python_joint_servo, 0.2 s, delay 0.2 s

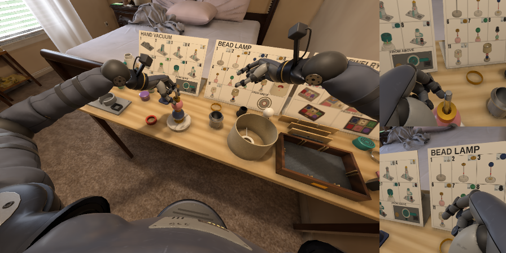R joints 88 56 -78 113 69 -45 91, 579 -101 243, 11 76 -64, 99 -14 0, 43, tips 15 7 125, 15 87 126, 6 44 74, -10 40 66, -21 39 59. L joints 66 62 -60 118 75 -52 63, 523 137 167, -5 -61 -79, -100 8 -1, 26, tips 15 -19 124, 15 -76 126, 6 -44 73, -10 -40 63, -21 -39 57. Torso joints 573. Base. Camera 124 12 507, 60 10 -79, 16 -99 0
right.servo_j([1.544, 0.980, -1.366, 1.969, 1.210, -0.784, 1.588])
right.gripper.move(0.043)
right.move_thumb(0.015, 0.007, 0.125)
right.move_index(0.015, 0.087, 0.126)
right.move_middle(0.006, 0.044, 0.074)
right.move_ring(-0.010, 0.040, 0.066)
right.move_little(-0.021, 0.039, 0.059)
left.servo_j([1.155, 1.076, -1.045, 2.066, 1.313, -0.916, 1.107])
left.gripper.move(0.026)
left.move_thumb(0.015, -0.019, 0.124)
left.move_index(0.015, -0.076, 0.126)
left.move_middle(0.006, -0.044, 0.073)
left.move_ring(-0.010, -0.040, 0.063)
left.move_little(-0.021, -0.039, 0.057)
torso.move(0.573)
base.move(0.000, 0.000, 0.000)

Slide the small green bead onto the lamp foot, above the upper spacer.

right.move_ring(-0.010, 0.040, 0.065)
left.servo_j([1.160, 1.085, -1.038, 2.062, 1.333, -0.920, 1.092])
left.move_middle(0.006, -0.044, 0.074)
left.move_ring(-0.010, -0.040, 0.066)
left.move_little(-0.021, -0.039, 0.058)
